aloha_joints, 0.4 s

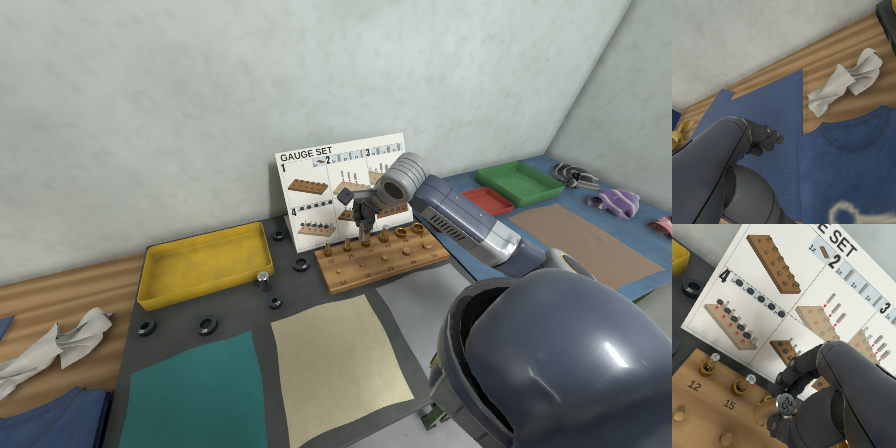R joints 80 70 -72 108 53 -82 35, 475 -388 153, 0 0 -100, 96 -28 0, 16, tips 14 31 124, 24 61 125, 6 63 125, -10 43 56, -22 42 51. L joints 92 64 -48 114 66 -101 12, 372 441 223, 0 0 -100, -98 -21 0, 96, tips 15 12 123, 21 -106 124, 4 -106 125, -13 -107 122, -28 -104 102. Torso joints 572. Base. Head -34 41. Camera 102 -47 601, 62 -42 -66, -56 -83 0
[1.604, 1.116, -0.837, 1.986, 1.150, -1.760, 0.216, 1.00, 0.015, 0.012, 0.123, 0.021, -0.106, 0.124, 0.004, -0.106, 0.125, -0.013, -0.107, 0.122, -0.028, -0.104, 0.102, 1.399, 1.216, -1.261, 1.880, 0.920, -1.428, 0.609, 0.17, 0.014, 0.031, 0.124, 0.024, 0.061, 0.125, 0.006, 0.063, 0.125, -0.010, 0.043, 0.056, -0.022, 0.042, 0.051, 0.572, 0.000, 0.000, 0.000, -0.597, 0.723]

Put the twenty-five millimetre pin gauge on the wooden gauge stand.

[1.604, 1.118, -0.836, 1.986, 1.151, -1.760, 0.216, 1.00, 0.015, 0.012, 0.123, 0.021, -0.106, 0.124, 0.004, -0.106, 0.125, -0.013, -0.107, 0.122, -0.028, -0.104, 0.102, 1.474, 1.231, -1.226, 1.726, 1.015, -1.343, 0.386, 0.01, 0.018, 0.059, 0.113, 0.021, 0.047, 0.120, 0.005, 0.048, 0.118, -0.010, 0.042, 0.056, -0.021, 0.041, 0.052, 0.572, 0.000, 0.000, 0.000, -0.597, 0.723]
